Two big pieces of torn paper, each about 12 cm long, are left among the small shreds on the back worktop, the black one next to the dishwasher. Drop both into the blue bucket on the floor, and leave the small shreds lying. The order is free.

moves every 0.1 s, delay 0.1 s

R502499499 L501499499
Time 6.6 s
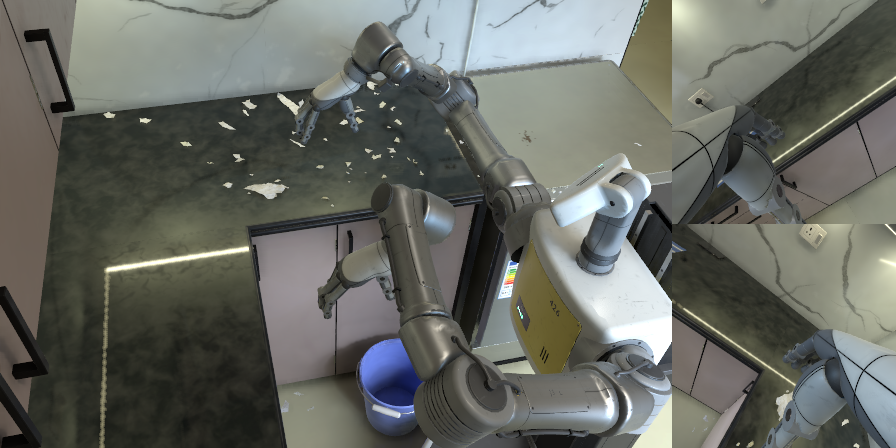C545 R496734555500600500402500480104t509490633i525612635m507613635r489613631e575740601 L509744445500600500598500520104t509510633i525388635m506387635r489387631e542696363

Ri499500500m500498500
R501499499i497500500m499479498r500489501
Ri494500500m498453484r499455493
Ri493500499m500441458r499436468
Rm501457453r500445443
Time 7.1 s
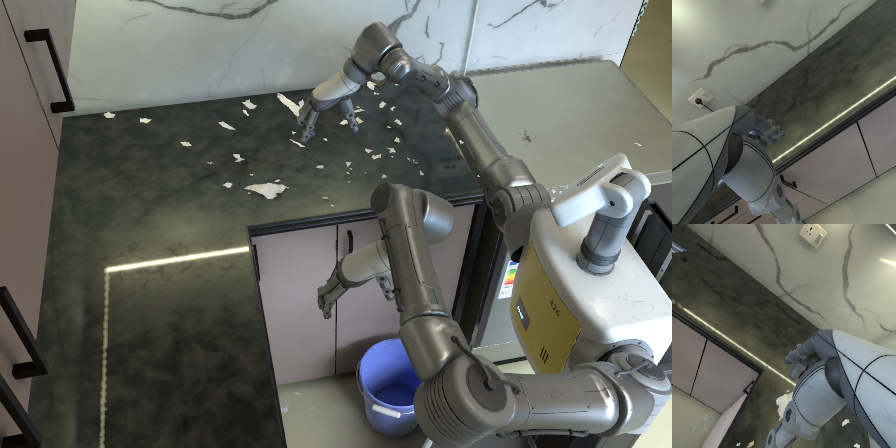C545 R496734555500600500402500480083t509490633i519612635m505566619r488570624e575740600 L509744445500600500598500520104t509510633i525388635m506387635r489387631e542696363

Rm502481465r501474448
Rm501496486r501494475
Rm500498493r501499493
Rm500500495r501500497
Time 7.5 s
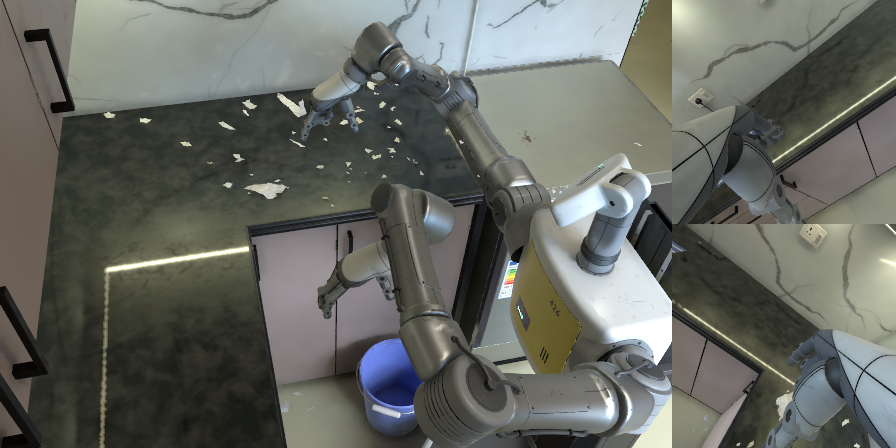C545 R496734555500600500402500480074t509490633i517612634m507547584r489543575e575740600 L509744445500600500598500520104t509510633i525388635m506387635r489387631e542696363

R502499500t500503501i499495502m500500496
R500504511500502501500t501506501i499490502
R497510525500505501500t501509500i499487501r500500499
R494515537501507501500t502511500i500488500
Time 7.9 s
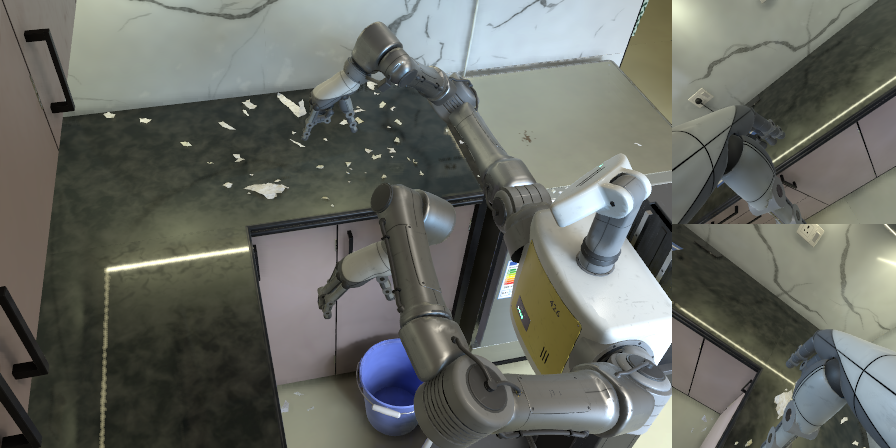C545 R495736560499600499401499483063t510496634i516602636m507547580r490543572e575745601 L509744444500600500598500520104t509510633i525388635m506387635r489387631e542696363

R494517544501509501500t501510500i500491500
R494519546501511502500t501510500i500491500
R493519546502513502500t501510500i500490500
R493519547502514502500t502510500i500490500
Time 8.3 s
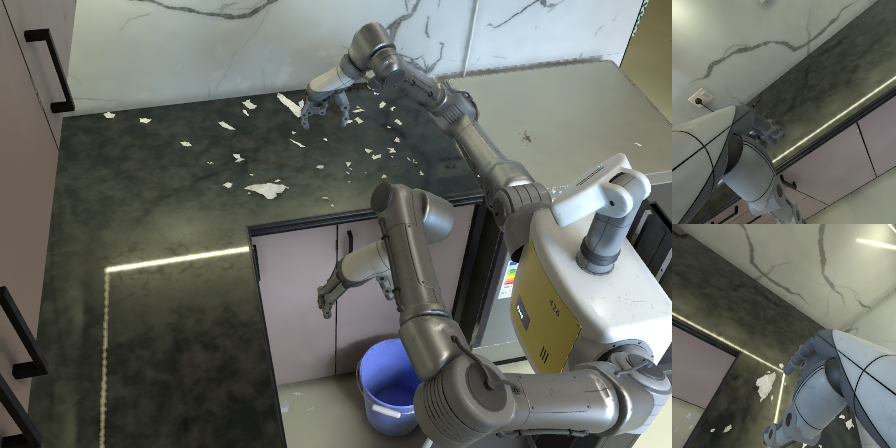C545 R492745580497600500400497498044t512508634i516590636m507547580r490543571e578756602 L509744445500600500598500520104t509510633i525388635m506387635r489387631e542696363

R493519547502515502500t502510500i500495500
R493519547502516503500t501509500i500496500
R494519547503517503500t500502500i500496500
R494518546503517503500t500501500
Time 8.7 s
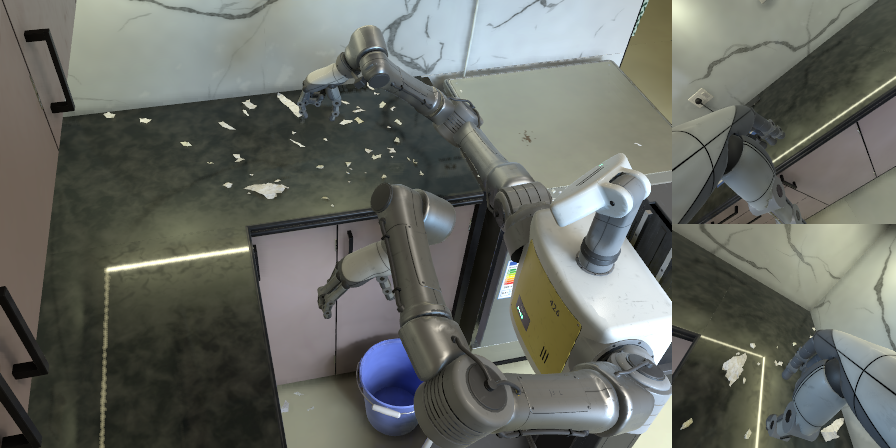C545 R488753601494600503403494522031t513518634i516584636m507547580r490543571e581762602 L509744445500600500598500520104t509510633i525388635m506387635r489387631e542696363

R493519546502517503500t500501500e506507500
R493519547502517503500t500503500e504505500
R493519547503517503500t500504500i501494499e502504500
R493519546502517503500t500501500i500500499
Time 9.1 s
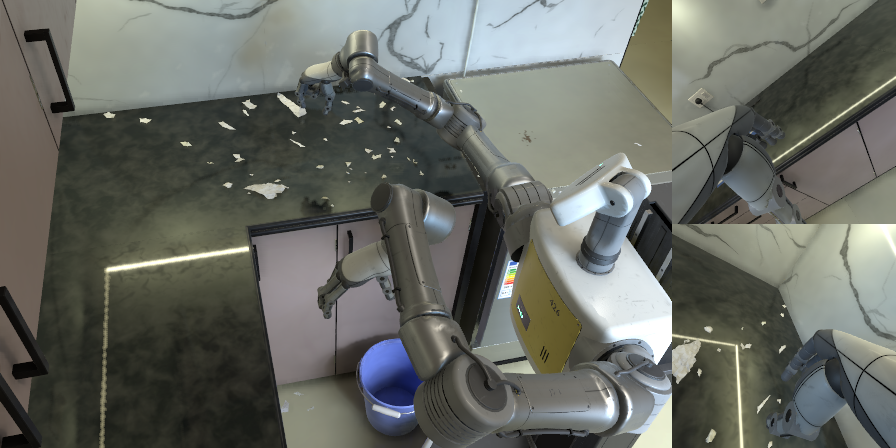C545 R485762622492600506411490545028t514520634i516580636m507547580r490543571e583765602 L509744445500600500598500520104t509510633i525388635m506387635r489387631e542696363

R493518546502517503500i500501500
R493518547503516503500 L502499499
R493518547503515503500
R493518546502515503500
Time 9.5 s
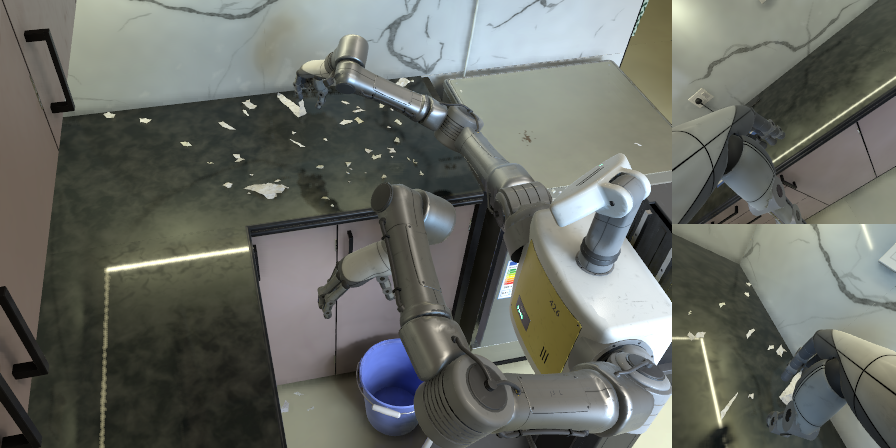C545 R481771642491599510424487564028t514520634i516582636m507547580r490543571e581766601 L509744445500600500598500520104t509510633i525388635m506387635r489387631e542696363

R493518546502514503500
R493517543502511502500
R494515540502509502500
R495511533502507502500
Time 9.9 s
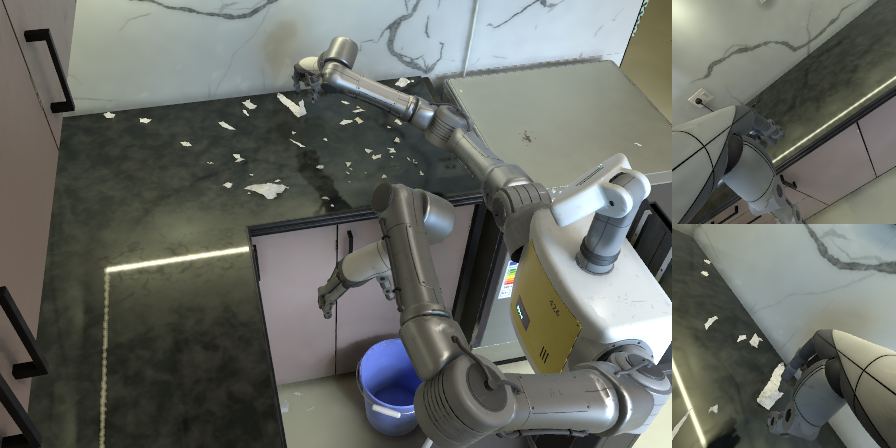C545 R478780661491599512437485576028t514520634i516582636m507547580r490543571e573764599 L509744445500600500598500520104t509510633i525388635m506387635r489387631e542696363

R497508526502506502500
R499504516
hold
hold
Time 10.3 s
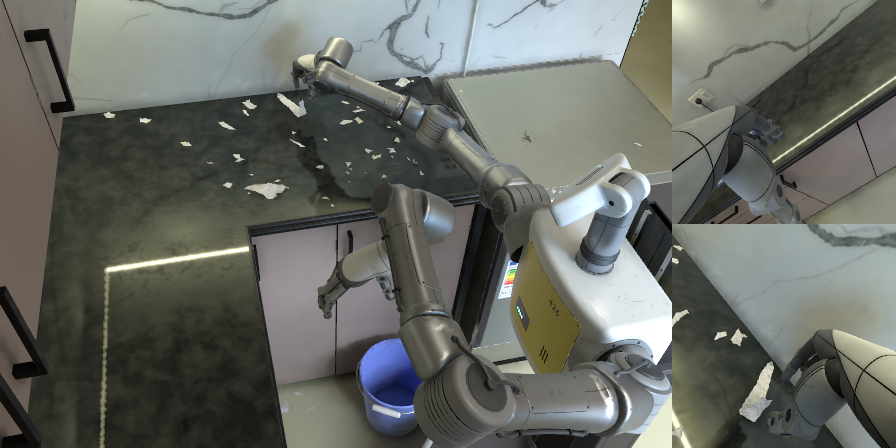C545 R476783669490599513441483579028t514520634i516582636m507547580r490543571e569764598 L509744445500600500598500520104t509510633i525388635m506387635r489387631e542696363

hold
hold
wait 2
R502497498
hold
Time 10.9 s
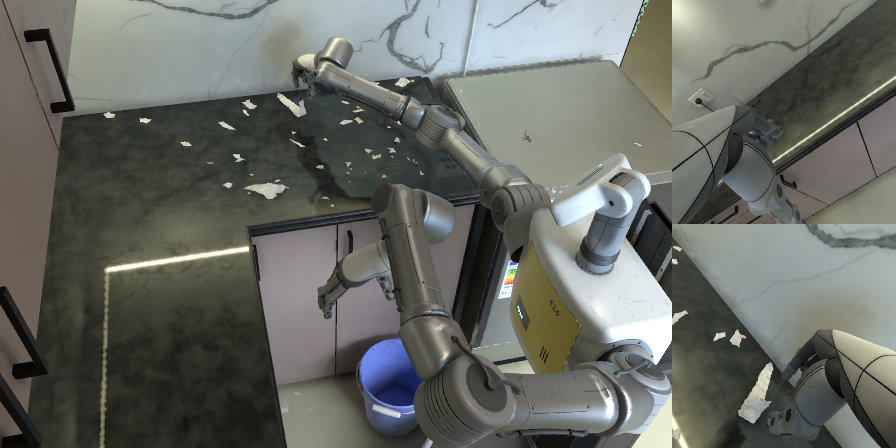C545 R476782669490599514441483579028t514520634i516582636m507547580r490543571e569764598 L509744445500600500598500520104t509510633i525388635m506387635r489387631e542696363

hold
hold
R500510498500501500500
R498523497e499511497
R498528497500501500500
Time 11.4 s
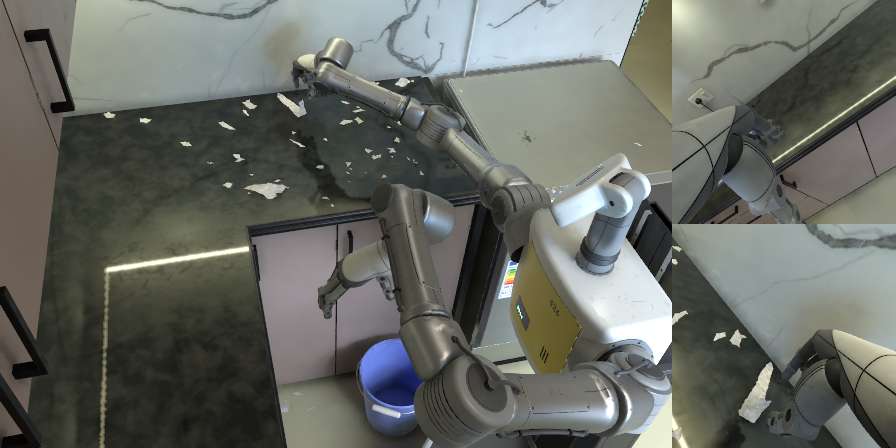C545 R476786668490599514442483579028t514520634i516582636m507547580r490543571e570766598 L510744444500600500598500520104t509510633i525388635m506387635r489387631e542696363

R499526498
R501522498
R502517499
R502509499
